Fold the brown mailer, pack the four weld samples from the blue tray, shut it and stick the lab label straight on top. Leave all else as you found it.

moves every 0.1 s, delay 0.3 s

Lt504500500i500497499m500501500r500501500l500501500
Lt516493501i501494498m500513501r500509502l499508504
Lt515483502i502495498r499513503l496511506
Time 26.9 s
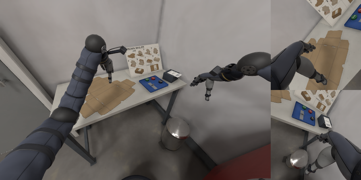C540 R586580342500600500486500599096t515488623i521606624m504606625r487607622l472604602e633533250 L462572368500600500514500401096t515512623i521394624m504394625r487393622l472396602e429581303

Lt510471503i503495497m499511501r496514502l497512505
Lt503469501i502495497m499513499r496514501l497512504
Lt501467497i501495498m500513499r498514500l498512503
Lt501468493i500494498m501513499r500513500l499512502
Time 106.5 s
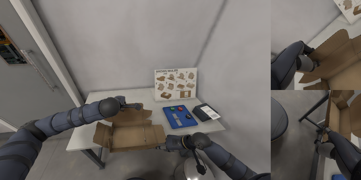C540 R554661300515597517402512517000t531583587i527644597m506540564r490538559l478538554e618609229 L481610336500599515499515401000t516459624i524447625m504447624r487449621l473450609e403588290

R477487514498498495500i497503495e482518534
R474490509498498495500i497505494e479517532 Ll501500500
R473492503498499495500
R474495497498500495500i500502499 Ll499500500
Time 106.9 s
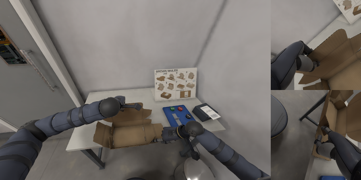C540 R550654309520597516402518512000t531583587i527642598m506540564r490538559l478538554e615613243 L481610335500599515499515401000t514458624i518446625m504447625r487449621l473450609e403588290

R476499492499500494500i503500501
R479503488499500495500i505497504
R482506486499500497500i507498503
R495502496i507501498
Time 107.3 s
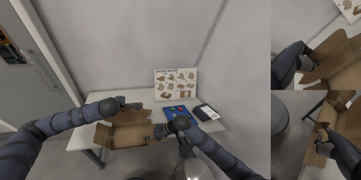C540 R539650311528595514404527509000t531583587i524646594m506540564r490538559l478538554e606620256 L481610335500599515499515401000t514458624i517446625m504447625r487449621l473449609e403588290

R510496509500499502500i505503495
R521496515500499503500i500504495
R526499512500498503500i494504495
R528500509501498503500i491504495e522485487
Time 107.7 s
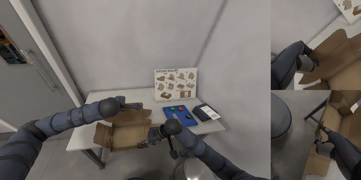C540 R533652307533594513406532509000t531583587i530643597m506540564r490538559l478538554e601623258 L481610335501599515499515401000t514458624i517446625m504447625r487449621l472449609e403588290

R528501506501498503500i495502498e521485484
R519501503i500499501
R507501502i503497503
Ri502496505
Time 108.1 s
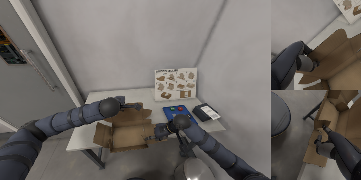C540 R543650312528595515404527507000t531583587i526648592m506540564r490538559l478538554e609617255 L481610335501599515499515401000t514458624i517446625m504447625r487449621l472449609e403588290

Lt502472486i502519491l499501500
hold
hold
hold
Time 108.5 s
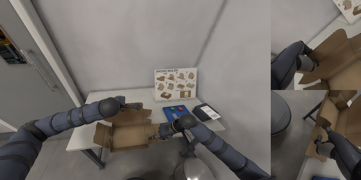C540 R548651313526595515403525506000t531583587i527645594m506540564r490538559l478538554e613614252 L481610335501599515499515401000t514458624i517446625m504447625r487449621l472449609e403588290

R514501518501495505500
R528502537502491511500
R531503547502489512500e505492511 Lt500472486
R524504550502489511500
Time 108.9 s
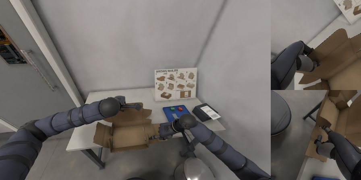C540 R548651313526595515404526506000t531583587i527644597m506540564r490538559l478538554e613614252 L481610335500599515499515401000t515458624i522446625m504447625r487449621l471450609e403588290

R512506553503489508500
R502509556504489505500
R495510556504489504500 Ll501500500
R489512552504490503500
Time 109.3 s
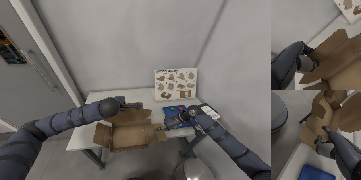C540 R558652328510597520401512494000t531583587i527644597m506540564r490538559l478538554e614611258 L480610336500599515499515401000t515458624i522446625m504447625r487449621l471450609e403588290

R476516533503492502500
R466519513502494501500
R476512493501497500500
R493503481 Lt499473487l501501499
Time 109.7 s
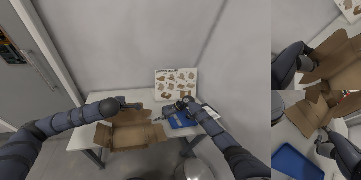C540 R557656354497597526403503476000t531583587i527644597m506540564r490538559l478538554e603613277 L480610335500599515499515401000t515458624i522446625m504447625r487449621l472449609e403588290

R502499475
R501499474500502500500
R496499473500505500500i502500499
R493499472500508500500i504501499
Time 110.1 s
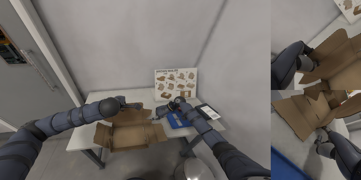C540 R548661354495596527404503471000t531583587i526644597m506540564r490538559l478538554e598616278 L481610335501599515499515401000t515458624i522446625m504447625r487449621l472450609e403588290

R490499473500511500500i506502497
R487500474500514500500i506503497e504508471
R485500477499516500500i504502497
R484500481499516500500i499502498
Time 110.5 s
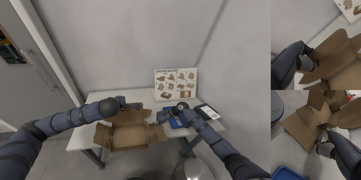C540 R546660342497596528402503478000t531583587i526642598m506540564r490538559l478538554e604617267 L481610335501599515499515401000t515458624i522446625m504447625r487449621l472450609e403588290

R484500486500516500500i495504495
R483501488500516500500i491504495
R482501491500516500500i491504495
R482500494500516499500i492503494
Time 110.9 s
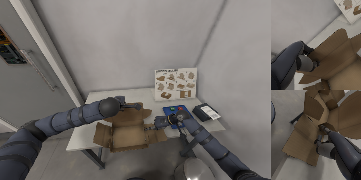C540 R541660332503596527400503501000t531583587i531644596m506540564r490538559l478538554e605621256 L480610336500599515499515401000t515458624i522446625m504447625r487449621l472450609e403588290

R482500497500516499500i497503495
R484500498499514499500i504503495
R498499499499503499500i510503496
R513498500499491499500i510503496
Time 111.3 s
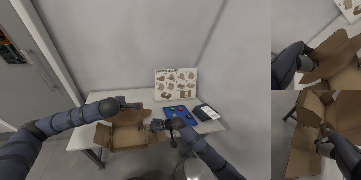C540 R533660328510596526403504525000t531583587i521648592m506540564r490538559l478538554e599626250 L480610336500599515499515401000t515458624i522446625m504447625r487449621l472450609e403588290

R524499503500487499500i510502496e523485504
R529499505500489499500i507499500
R530500507499491499500i500495507
R531499506500494500500i494495508
